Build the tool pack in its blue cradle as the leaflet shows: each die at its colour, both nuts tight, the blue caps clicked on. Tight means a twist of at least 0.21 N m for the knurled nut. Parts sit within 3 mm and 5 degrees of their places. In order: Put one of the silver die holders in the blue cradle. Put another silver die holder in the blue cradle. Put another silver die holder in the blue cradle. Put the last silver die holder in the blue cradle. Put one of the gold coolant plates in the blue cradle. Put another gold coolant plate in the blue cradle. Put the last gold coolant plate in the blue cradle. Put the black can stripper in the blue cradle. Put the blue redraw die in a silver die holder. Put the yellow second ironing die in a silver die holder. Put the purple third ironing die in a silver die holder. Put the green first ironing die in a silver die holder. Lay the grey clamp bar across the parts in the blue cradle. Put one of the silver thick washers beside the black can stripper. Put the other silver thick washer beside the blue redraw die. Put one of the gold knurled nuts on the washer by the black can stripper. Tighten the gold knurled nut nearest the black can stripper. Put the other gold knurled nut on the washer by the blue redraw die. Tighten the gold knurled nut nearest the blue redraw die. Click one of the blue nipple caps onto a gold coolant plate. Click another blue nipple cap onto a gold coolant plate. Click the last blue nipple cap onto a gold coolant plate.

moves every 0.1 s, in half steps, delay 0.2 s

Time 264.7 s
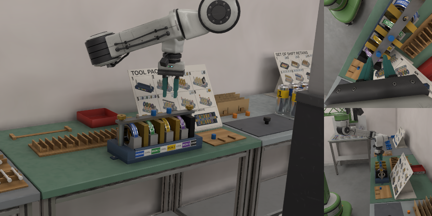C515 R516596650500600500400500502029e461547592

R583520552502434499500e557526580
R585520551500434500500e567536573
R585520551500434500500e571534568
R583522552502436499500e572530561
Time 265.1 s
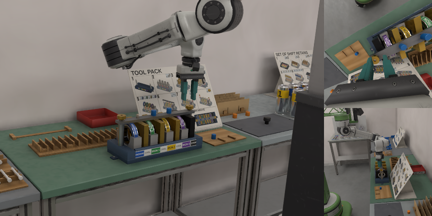C515 R534600661500600500411500454029e473552611

R581524551502436499500e574530556
R572538546502442499500e570532542
R561562536502452499500e563536526
R540582524502468499500
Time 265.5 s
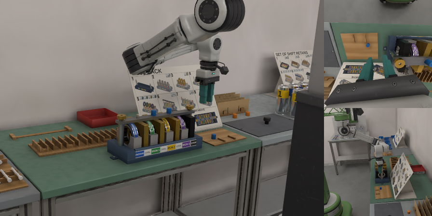C515 R552606672500600499442500418029e489558623

R518596511502486499500
R503588503
R498570501e509522487
R498540501
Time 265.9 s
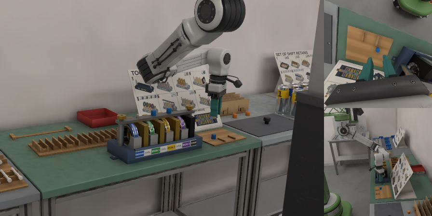C515 R559624676500600499460500409029e497567622

R500516500
hold
hold
R499502498
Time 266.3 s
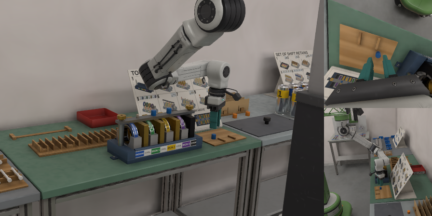C515 R559631677500600500459500409029e497568621

R500520500
R500536500
R500540500
R500538500
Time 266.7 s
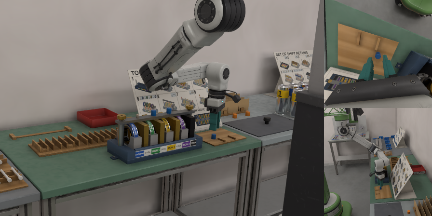C515 R559635677501600500459500409029e498570620

R502530499
R500520500501498502500
R500510500
R500502500500500500500
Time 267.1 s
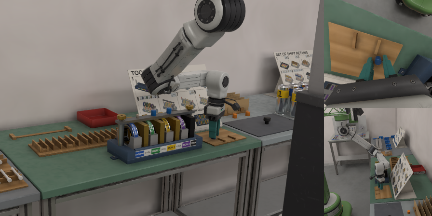C515 R559642677500600500460500408029e500573619

hold
R500498500500500500471
hold
R500500500
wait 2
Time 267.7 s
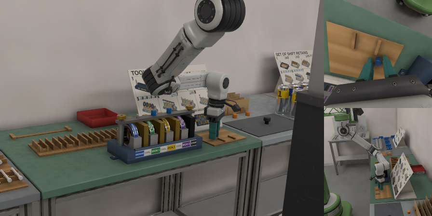C515 R559642677500600500460500408029e500573619

hold
hold
hold
hold
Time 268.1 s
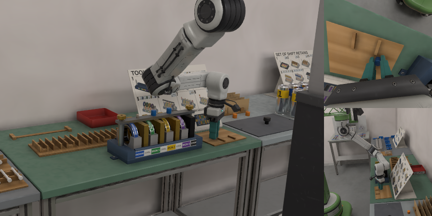C515 R559643677500600500460500408018e500573619

hold
R500472500
R500440500e484476512
R500412500e478466519
R500394500e480462523
R500384500e480458524
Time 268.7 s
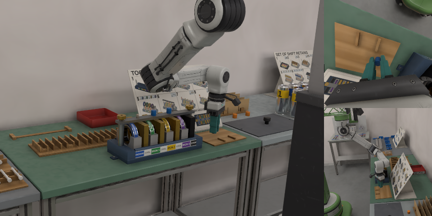C515 R559631677500600501460501408018e497569621

R497384497e483454525
R484400490500504500500e474454514
R466420478500510500500e453444504
R440448462498518501500e434454478
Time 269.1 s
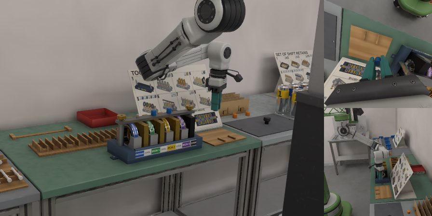C515 R558607676500600501459501409018e492559625

R418472447498524501500e425476447
R406490440497528499500e420490422
R402496435497530499500e421490411
R399498434498530501500e426488402
